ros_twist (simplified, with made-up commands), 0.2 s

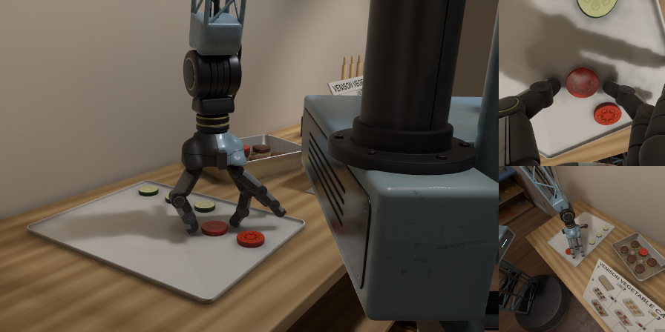R 474 353 29, 0 -1 -100, 33 -95 1, 62, tips 0 -43 176, 30 122 159, 0 42 178, -30 124 157. Camera -340 305 398, 95 -2 -31, -2 -100 2

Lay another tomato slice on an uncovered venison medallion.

twist: {linear: {x: 0.000, y: -0.001, z: -0.006}, angular: {x: 0.00, y: 0.00, z: 0.00}}
gripper: {position: 0.062}
thumb: {thumb_x: 0.000, thumb_y: 0.000, thumb_z: 0.000}
index: {index_x: 0.000, index_y: 0.000, index_z: 0.000}
middle: {middle_x: 0.000, middle_y: 0.000, middle_z: 0.000}
ring: {ring_x: 0.000, ring_y: 0.000, ring_z: 0.000}
